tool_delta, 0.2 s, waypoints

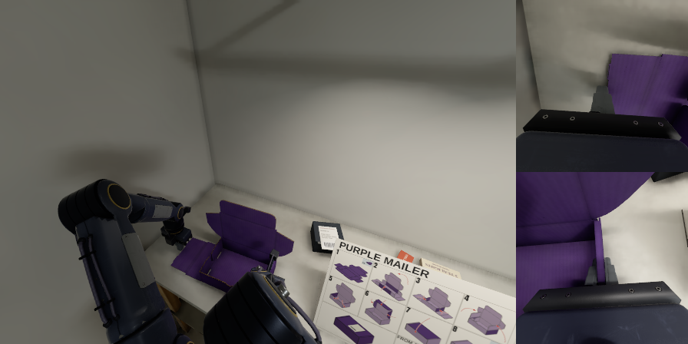R 47 733 368, 19 83 52, 93 1 -36, 9. L -330 738 499, -8 100 2, 93 8 -36, 0. Base. Camera 760, 0 57 82, 100 0 0

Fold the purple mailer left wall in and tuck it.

R497504505499502499497 L501498503500500500500 B500500500
